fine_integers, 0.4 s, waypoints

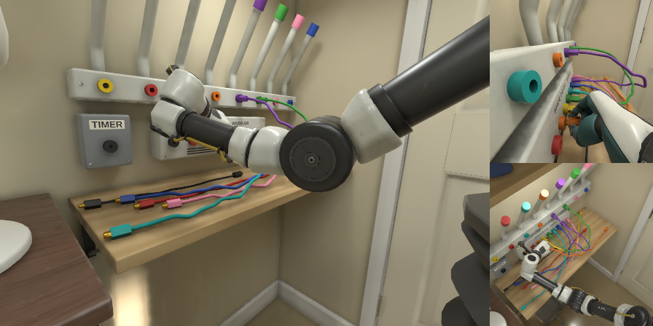R 640 -474 907, 54 -45 -71, -52 -84 15, 0, tips 5 44 120, 14 67 127, 7 45 63, -10 43 56, -22 42 51. Base. Camera 258 112 979, 39 -90 -20, -91 -41 3
63983,-47365,90666,25572,-6385,9666,0,499,4379,12044,1442,6689,12713,676,4490,6275,-1013,4328,5618,-2191,4214,5108,0,0,0

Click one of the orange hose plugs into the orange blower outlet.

64083,-47328,90537,25810,-6016,9718,0,1266,5038,11897,1800,4711,12218,670,4520,6363,-1029,4345,5595,-2152,4217,5105,5,-1,2
